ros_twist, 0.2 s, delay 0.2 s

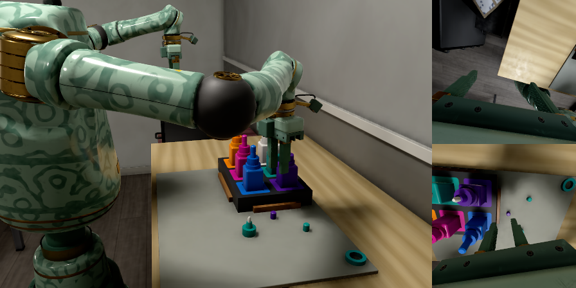R 511 -176 135, 1 -1 -100, 22 -98 1, 30. L 367 458 254, 1 0 -100, 0 -100 0, 110. Base. Camera 196 -868 449, 22 92 -33, 97 -24 -2

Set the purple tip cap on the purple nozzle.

right_twist: {linear: {x: -0.014, y: -0.015, z: -0.134}, angular: {x: 0.01, y: 0.00, z: 1.59}}
right_gripper: {position: 0.030}
left_twist: {linear: {x: 0.000, y: 0.000, z: 0.000}, angular: {x: 0.00, y: 0.00, z: 0.00}}
left_gripper: {position: 0.110}
cmd_vel: {linear: {x: 0.000, y: 0.000}, angular: {z: 0.00}}
